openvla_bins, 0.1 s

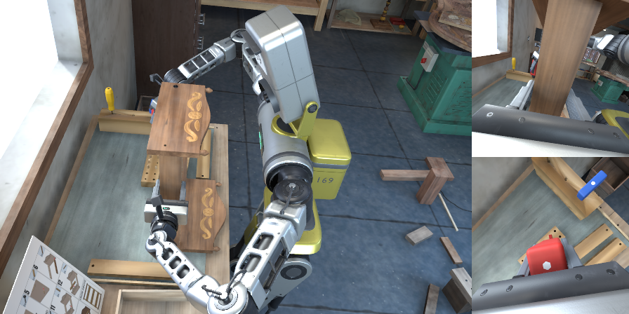R -289 -144 1552, -42 54 73, 50 -53 68, 42. L -184 81 1184, 0 -67 74, 99 8 8, 60. Base. Camera 1166, 11 -74 -67

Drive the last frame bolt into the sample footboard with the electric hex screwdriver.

128 128 128 128 128 128 74 128 128 128 128 128 128 115 128 128 128
